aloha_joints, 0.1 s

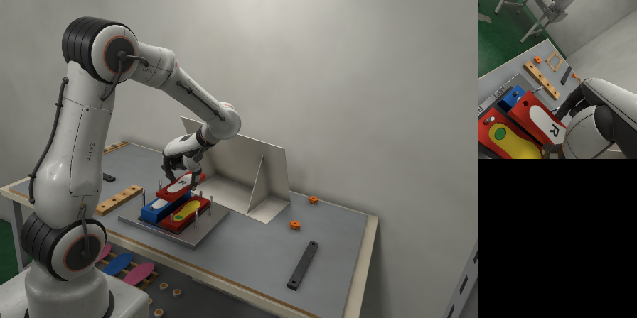R joints 12 9 115 28 73 -153, 555 50 138, 26 4 -96, -1 100 4, 32, tips 22 30 177, 22 103 178, 9 64 89, -15 61 79, -32 60 72. Torso joints 501. Base. Camera -344 -496 683, 85 34 -39, 42 -90 11
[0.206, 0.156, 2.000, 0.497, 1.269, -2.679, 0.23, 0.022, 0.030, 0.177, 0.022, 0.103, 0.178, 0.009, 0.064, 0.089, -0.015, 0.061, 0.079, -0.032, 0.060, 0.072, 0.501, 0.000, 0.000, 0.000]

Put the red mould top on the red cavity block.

[0.274, 0.153, 2.039, 0.466, 1.294, -2.744, 0.12, 0.023, 0.055, 0.172, 0.025, 0.080, 0.173, 0.009, 0.064, 0.089, -0.015, 0.061, 0.079, -0.031, 0.060, 0.072, 0.501, 0.000, 0.000, 0.000]
